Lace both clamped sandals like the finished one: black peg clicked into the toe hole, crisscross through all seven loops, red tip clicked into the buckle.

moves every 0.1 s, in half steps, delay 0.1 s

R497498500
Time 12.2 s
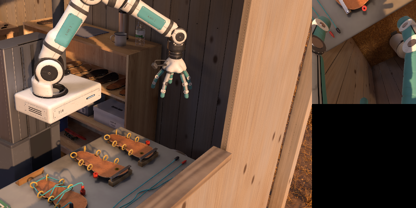C525 R534668646500600500552500586158t500410647i585472647m553573647r447573647l415472647e444562623

Rt500508503i496502502m498497502r503497502l504502502
Rt500537510i482508507m488484507r512485507l518508507
Rt500569507i461516510m475466510r526467510l538517510
Rt500591490i450520508m467456507r533458508l549522507
Rt500579476i455518503m470460502r531461502l545519502
Rt500547478m481475499r520475499l529512499
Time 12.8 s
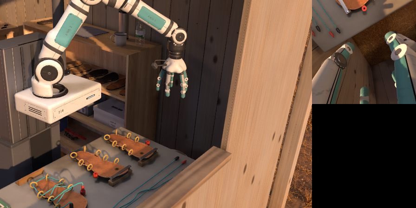C525 R534669646500600500552500586055t500490652i547488657m527539657r473540657l453490657e444562623

Ri489504499m496495500r506492499l506503500
Rt500506495i500500499m499498499r502498499l503501499
Rt500496503i494500491m498496492r502496492l507500492
Rt500487509i493499473m496493474r502493475l513499474
Rt500482511i495498458m500499458r498498458l504496459
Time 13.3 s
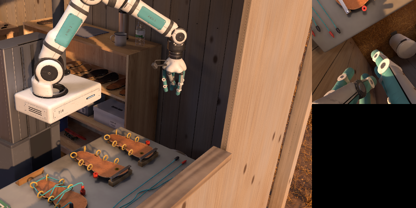C525 R534669646500600500552500586033t500521634i527496655m515522654r487523654l473497654e444562623

Rt500484509i505495462m503504462r496503464l496494464
Rt500490506r497505475l491495477
Rt500494503m502504494r498504493
Ri503499497m502502497r498503497l496499496
Rt500497501i499500500r499501497l500500499
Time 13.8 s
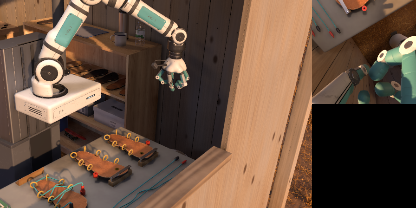C525 R534669646500600500552500586019t500503645i524492610m515520610r485520611l476492610e444562623

Rt500485505i493502502l507502502
Rt500484505m500501499
Rt500484504i493503502l507502502
Rt500484503i493503502l507502502
Rt500484502i493503502l507503501
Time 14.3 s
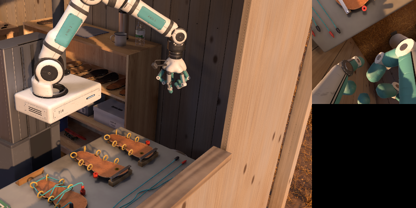C525 R534669646500600500552500586029t500486651i519494611m516522608r484521608l481494612e444562623

Rt500484501i492502501l508503501
Rt500484500i492502501l508503501
Rt500484499i492502501l508502501
Rt500484499i492503500l508502500
Rt500492498i493502501l507502501
